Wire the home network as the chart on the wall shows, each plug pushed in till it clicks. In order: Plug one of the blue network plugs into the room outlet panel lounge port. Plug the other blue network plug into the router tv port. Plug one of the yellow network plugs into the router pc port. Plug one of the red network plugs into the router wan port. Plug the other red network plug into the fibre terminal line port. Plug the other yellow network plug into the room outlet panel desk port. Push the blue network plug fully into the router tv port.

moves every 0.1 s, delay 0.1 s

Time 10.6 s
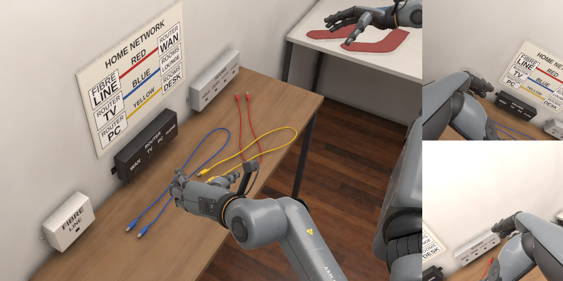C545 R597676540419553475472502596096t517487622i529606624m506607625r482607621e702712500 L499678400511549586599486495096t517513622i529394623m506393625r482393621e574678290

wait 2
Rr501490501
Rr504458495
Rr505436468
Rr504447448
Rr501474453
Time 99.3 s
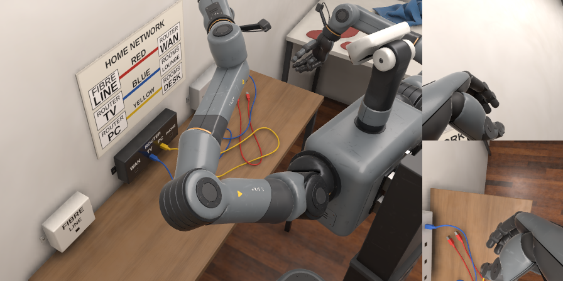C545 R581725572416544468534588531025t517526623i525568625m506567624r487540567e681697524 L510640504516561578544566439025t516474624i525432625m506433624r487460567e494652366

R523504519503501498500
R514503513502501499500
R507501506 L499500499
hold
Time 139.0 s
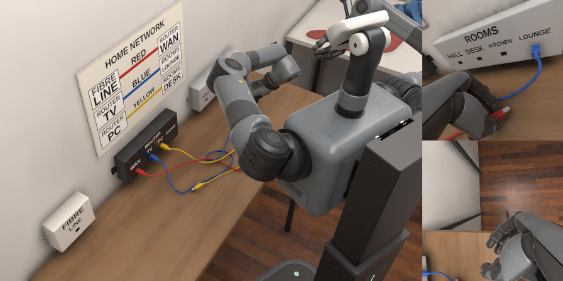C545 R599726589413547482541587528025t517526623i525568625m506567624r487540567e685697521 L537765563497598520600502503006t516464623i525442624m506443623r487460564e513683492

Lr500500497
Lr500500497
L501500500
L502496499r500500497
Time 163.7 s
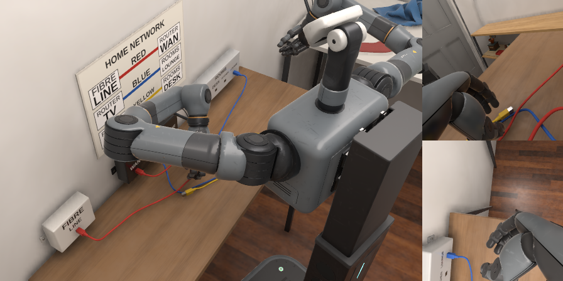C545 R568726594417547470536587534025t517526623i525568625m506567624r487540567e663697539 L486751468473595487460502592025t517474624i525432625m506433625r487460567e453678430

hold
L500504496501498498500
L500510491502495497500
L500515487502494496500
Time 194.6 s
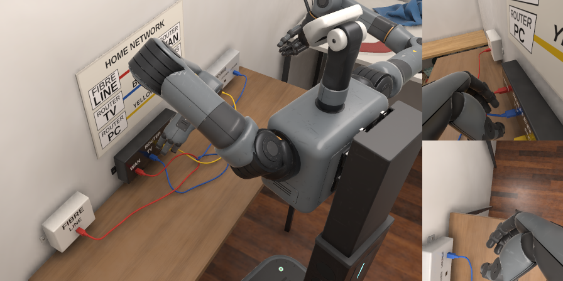C545 R568726594417547470536587534025t517526623i525568625m506567624r487540567e663697539 L466739482462590522543496590026t517475624i525433624m506432624r487460567e473636438

L491506492495500505500e493510504
L496503496
L499501499
hold
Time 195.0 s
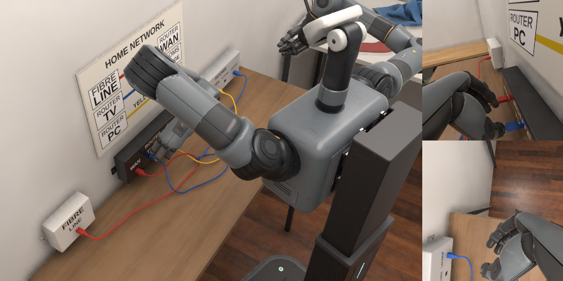C545 R568726594417547470536587534025t517526623i525568625m506567624r487540567e663697539 L463740479459589518543502590026t517475624i525433624m506432624r487460567e471639439

hold
L498505501e496505502
L496511502e492511503
L494515503e490516503
L494516503
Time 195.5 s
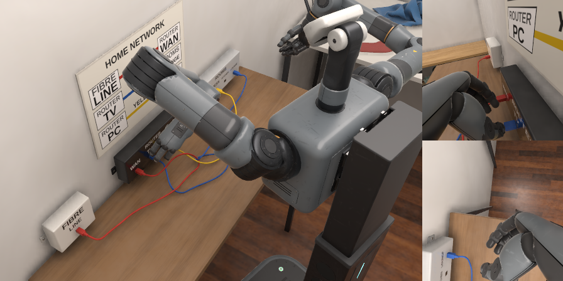C545 R568726594417547470536587534025t517526623i525568625m506567624r487540567e663697539 L462743480459589518543502590026t517475624i525433624m506432624r487460567e468643440

L495515503
L496513502
L497511502
L498510501
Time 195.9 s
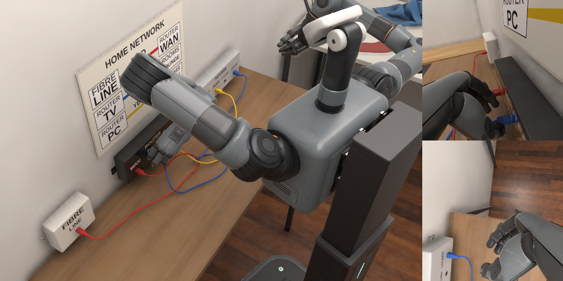C545 R568726594417547470536587534025t517526623i525568625m506567624r487540567e663697539 L460749481458589518543502590026t517475624i525433624m506432624r487460567e467647443

L498507501500500499500
L499504501
hold
hold
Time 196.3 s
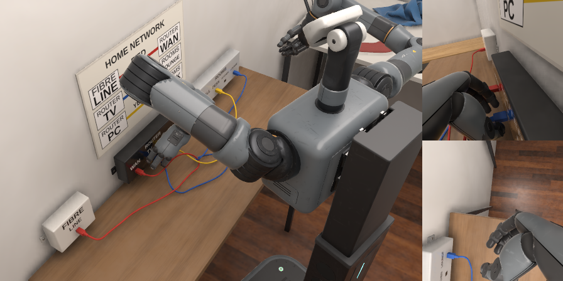C545 R568726594417547470536587534025t517526623i525568625m506567624r487540567e663697539 L459752482459590517543502590026t517475624i525433624m506432624r487460567e467648444

Lt500497500i500502500m500502500
Lt500495500i500504500m500504500
Lt500495500m500504500
Lt500495500i500504500m500504500
Lt500495500i500504500m500504500
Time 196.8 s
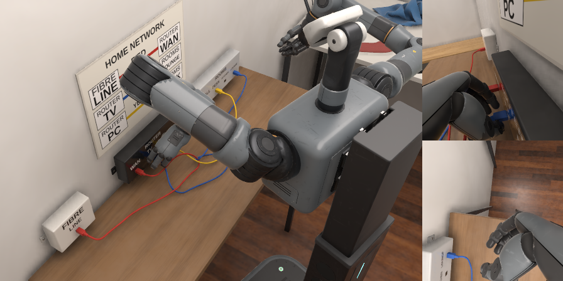C545 R568726594417547470536587534025t517526623i525568625m506567624r487540567e663697539 L459752482459590517543502590018t517470624i525436624m506436624r487460567e467648444

Lt499500500i500504500m500504500
Li500504500m500505500
Lt500501499i500504500m500505500
Li500504500m500505500
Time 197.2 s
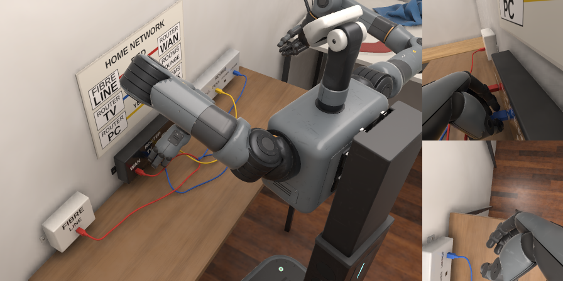C545 R568726595417547470536587534025t517526623i525568625m506567624r487540567e663697539 L460752482459590517543502590012t516470624i525441625m506441624r487460567e467648444

Li500505500m500505500
L500500500t500498500i500501500m500500499
Lt501486497i500505498m500504498r500499498
Lt503474491i499510495m500508495r500500497
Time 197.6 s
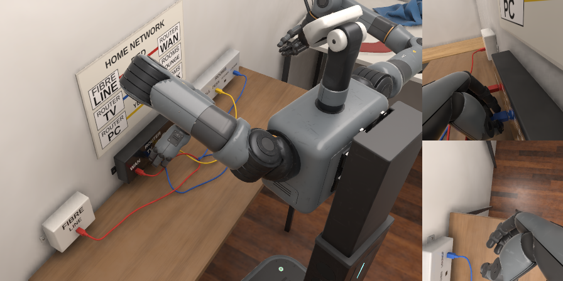C545 R568726594417547470536587534025t517526623i525568625m506567624r487540567e663697539 L459752482459590517543502590011t517471624i524443625m506444624r487460567e467648444

Lt504468486i499515493m500513493
Lt504468486i499516493m500515492r500500497
Lr500500497
Lr500500497
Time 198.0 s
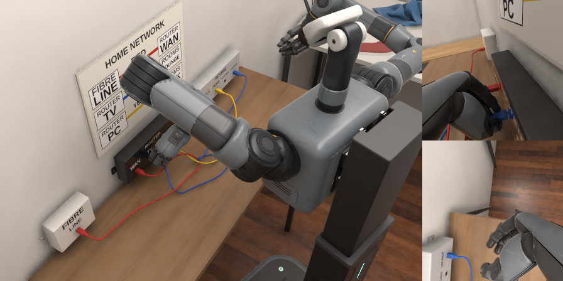C545 R568726595417547470536587534025t517526623i525568625m506567624r487540567e663697539 L459752482459590518543502590006t516467623i524443624m506444624r487460563e467648444

Lr500500497
Li499517493r500500497
L500500499
Lr500499497
L500500498
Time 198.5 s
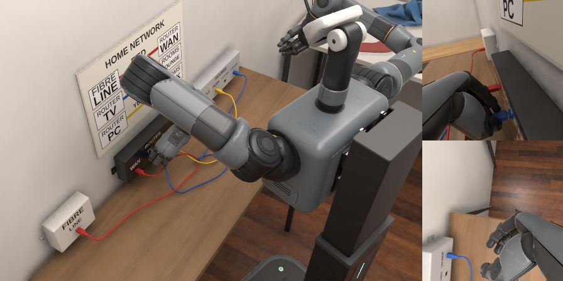C545 R568726595417547470536587534025t517526623i525568625m506567624r487540567e663697539 L459752482459590518543502590006t516467623i524444624m506444624r487459558e467648444

hold
hold
L498500500t505467485i499517493m500516492r500499499
L497500502
L495500504
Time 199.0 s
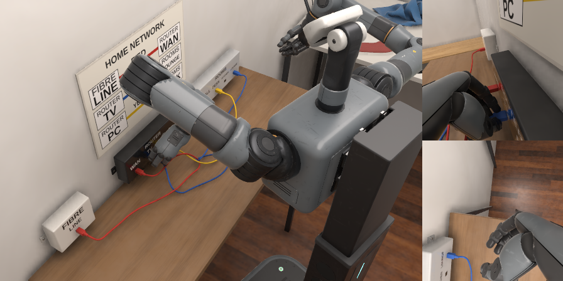C545 R568726594417546470536587534025t517526623i525568625m506567624r487540567e663697539 L459752482459590517543502590006t515467623i524444625m506444624r487458557e467648444

L494500506t506466484i499518492m500517491r500499500
L494502506
L493503506
L493504506
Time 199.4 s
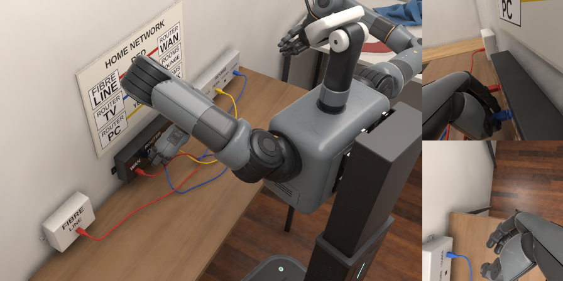C545 R568726594417546470536587534025t517526623i525568625m506567624r487540567e663697539 L459752482459590517543502590006t514466623i524444625m506444624r486457557e467649444

hold
L492503505
L491502505
hold
L492502505501500501500
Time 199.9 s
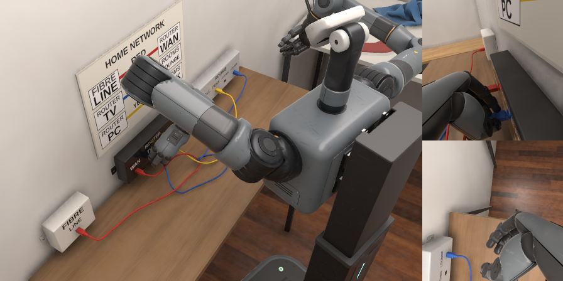C545 R569726594417546470536587534025t517526623i525568625m506567624r487540567e663697539 L459752482459590517543502590006t514466623i524444625m506444624r486457557e466649444

hold
L492502505
hold
L496501502
L499500500t507467486
L499501499t505476491i499511495m500510494r500501502
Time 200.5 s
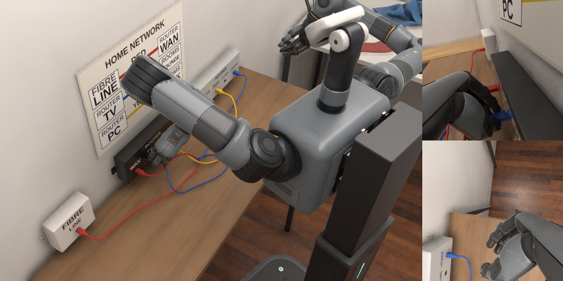C545 R568726594417546470536587534025t517526623i525568625m506567624r487540567e663697539 L459752482459589517543502590006t515467623i524444625m506444624r486457557e466648444

Lt503493498i500499499m500498499r500501505
Lt502506500i501489500m500489500r500502509
R499499499 L498500499t502508500i501489500m500488500
Lt502508501i501490500m500489501r500501505
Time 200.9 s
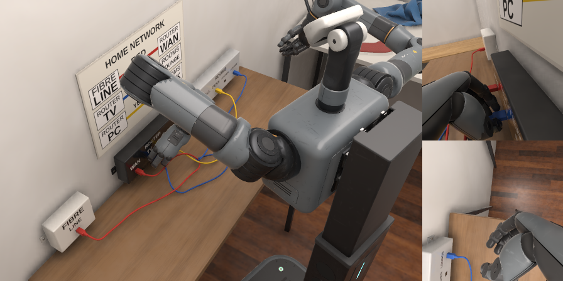C545 R568726595417546470536587534025t517526623i525568625m506567624r487540567e663697539 L459752482459589518543502590018t516471623i525436624m506436624r487459564e466648444

Lt501505501i500496501m500496501
R500500500 Lt500501500i500499500
Li500501500m500501500
L502496500
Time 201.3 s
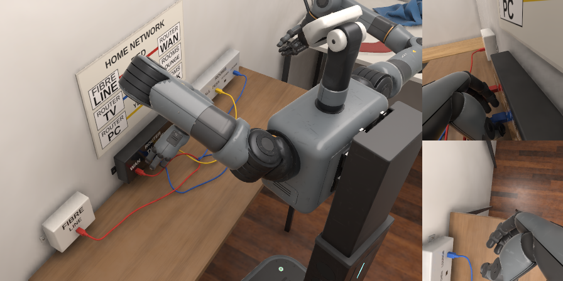C545 R568726594417547470536587534025t517526623i525568625m506567624r487540567e663697540 L459752482459589518543502590026t517475623i525432625m506432625r487460566e466648444

R501500500 L504492499
L506487497
L507484495
L507483495
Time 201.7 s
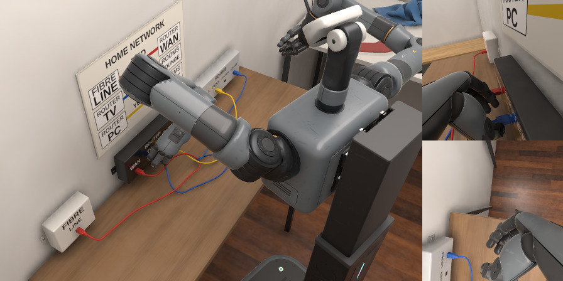C545 R568726594417547470536587534025t517526623i525568625m506567624r487540567e663697539 L461747481459589518543502590026t517474623i525432625m506432625r487460566e467645441

L507484495
L505487496
L504491497
L502495498
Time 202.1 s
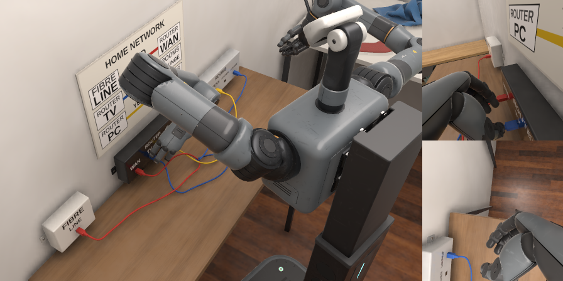C545 R568726594417547470536587534025t517526623i525568625m506567624r487540567e663697539 L463741479459589518543502590026t517474623i525432625m506432625r487460566e468642437

hold
hold
hold
L511495495
L524489490
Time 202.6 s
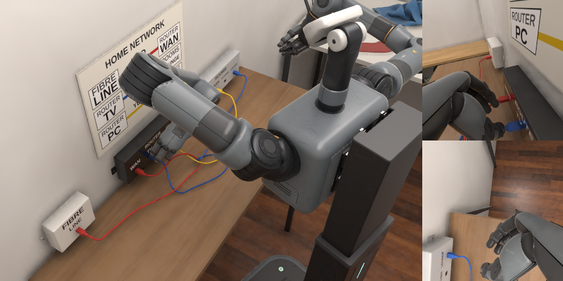C545 R568726594417547470536587534025t517526623i525568625m506567624r487540567e663697539 L464741478459589518543502590026t517474623i525432625m506432625r487460566e468641437

L534483486e509487499
L540481484e511485500
L540481484e510487501
L535483485e509489502
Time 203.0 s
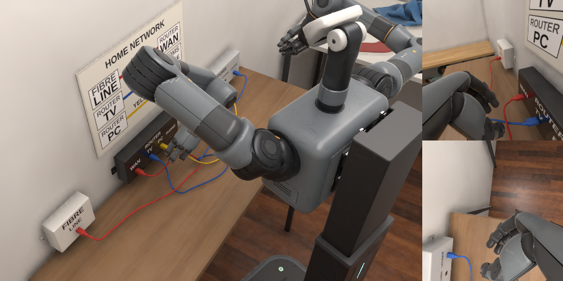C545 R568726594417547470536587534025t517526623i525568625m506567624r487540567e663697539 L479733473459589518543501590026t517474623i525432625m506432625r487460566e472636436

L526487489
L517492492
L508497496
hold
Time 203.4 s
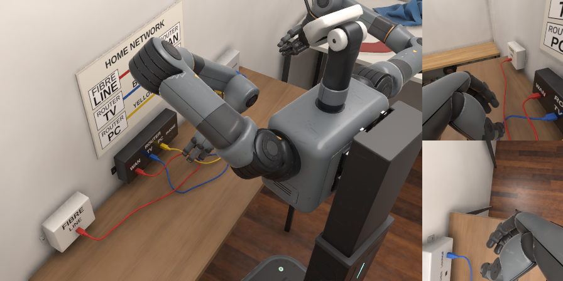C545 R568726594417547470536587534025t517526623i525568625m506567624r487540567e663697539 L489728468459589518543502590026t517474623i525432625m506432625r487460566e475633437

hold
hold
hold
hold
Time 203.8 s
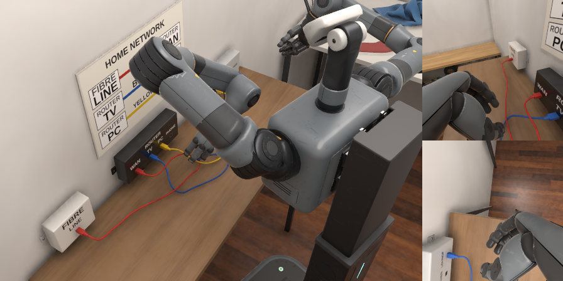C545 R568726594417547470536587534025t517526623i525568625m506567624r487540567e663697539 L489729468459589518543502590026t517474623i525432625m506432625r487460566e475633437

hold
hold
hold
hold
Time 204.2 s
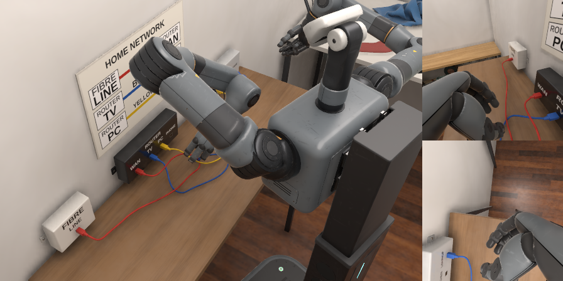C545 R568726594417547470536587534025t517526623i525568625m506567624r487540567e663697539 L489729468459589518543502590026t517474623i525432625m506432625r487460566e475633437

hold
hold
hold
hold
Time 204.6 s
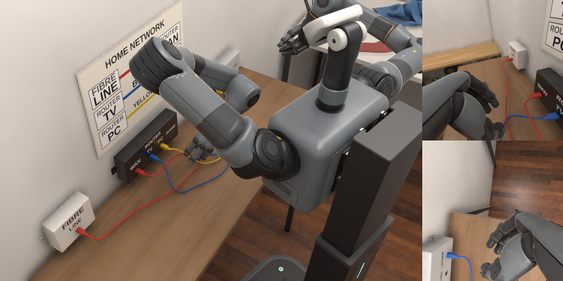C545 R568726594417547470536587534025t517526623i525568625m506567624r487540567e663697539 L489729468459589518543502590026t517474623i525432625m506432625r487460566e475633437

done
